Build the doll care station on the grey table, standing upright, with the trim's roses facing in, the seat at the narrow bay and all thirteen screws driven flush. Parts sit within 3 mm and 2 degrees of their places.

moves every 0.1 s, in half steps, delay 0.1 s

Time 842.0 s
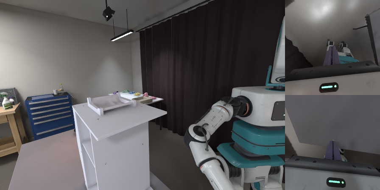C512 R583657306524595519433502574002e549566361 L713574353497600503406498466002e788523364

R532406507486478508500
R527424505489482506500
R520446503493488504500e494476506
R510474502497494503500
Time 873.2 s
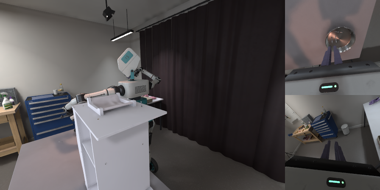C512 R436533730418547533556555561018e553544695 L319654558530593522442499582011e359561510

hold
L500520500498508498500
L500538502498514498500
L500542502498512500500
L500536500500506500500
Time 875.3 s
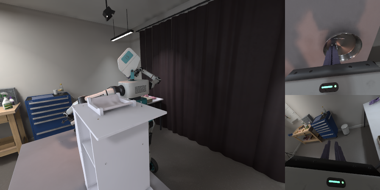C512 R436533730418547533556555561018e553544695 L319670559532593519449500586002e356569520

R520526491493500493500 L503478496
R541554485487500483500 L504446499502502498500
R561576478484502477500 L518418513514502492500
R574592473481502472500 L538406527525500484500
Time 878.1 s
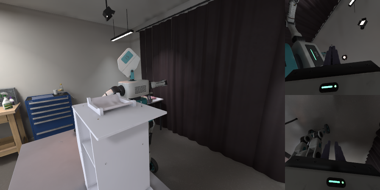C512 R522634698510593464596500528018e574553678 L405575620547418533412459524002e363594532

B524500521
L496502501 B540501533
B548502539
R496500501 B546502538
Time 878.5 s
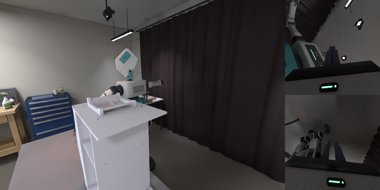C512 R505634709513593465594500535018e561553690 L394575623544418537410459518002e359594532

B535501530
B519500516
B504500505
B497500504
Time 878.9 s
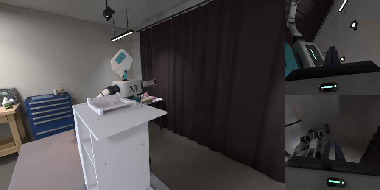C512 R485634720516593466591500542018e539553708 L381575625542418540409459511002e352594532

L503500499 B497500510
R500500500 B498500516
B499500521
R500500500 B499500526
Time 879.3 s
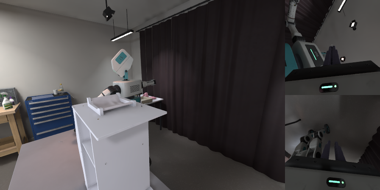C512 R481634720517593467589500546018e535553710 L381575621540418542409459507002e356594526

B498500532
B497500537
B497500541
R500500500 B497500546
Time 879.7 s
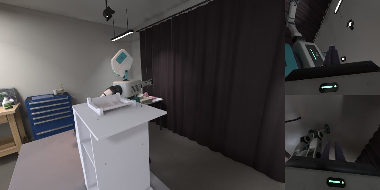C512 R469634720520593469584500554018e526553715 L379575612536418545409459499002e362594518

B497500550
R498500499 B496500554
L501500498 B496500559
B495499563
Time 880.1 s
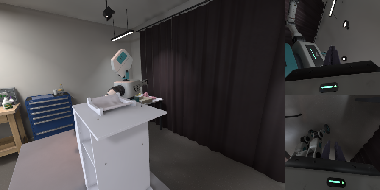C512 R450634719525593472574500567018e508553723 L379575598528418551410459484002e376594503

B495499566
R499500502 B495500569
B495500572
L499500499 B494500574
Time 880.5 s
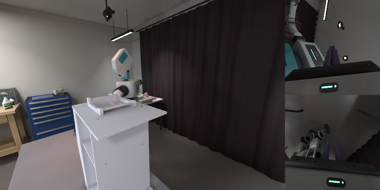C512 R423634712531593479557500582018e476553729 L382575577515418556416459464002e405594483

B494500577
B494499579
B494499581
B494499583
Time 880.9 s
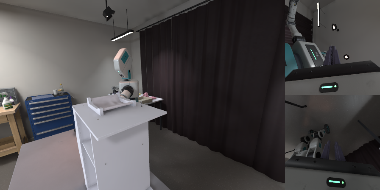C512 R398634698535593487535500594018e445553727 L390575557502418558427459445002e435594471

B494500584
B494500585
B494500585
B494499585
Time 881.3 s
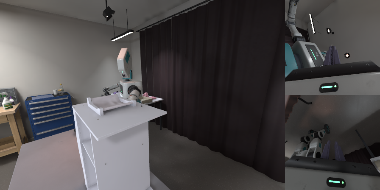C512 R378634679537593495513500599018e421553720 L403575541488418557442459430002e461594467

B494499585
B493499585
B493500584
B494500582
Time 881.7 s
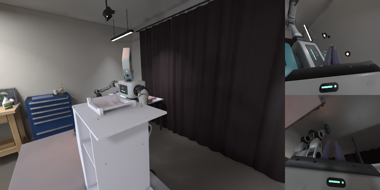C512 R361634654537593505487500599018e392553704 L421575526474418552462459417002e496594470

B495500581
B494499579
B494499577
B494500575
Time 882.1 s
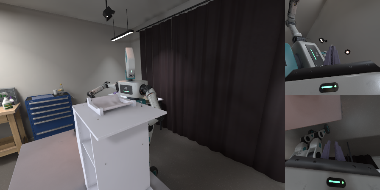C512 R351634622534593515460500592018e364553676 L443575516461418543486459410002e535594485

B495500572
B495500569
B495499565
B496499562
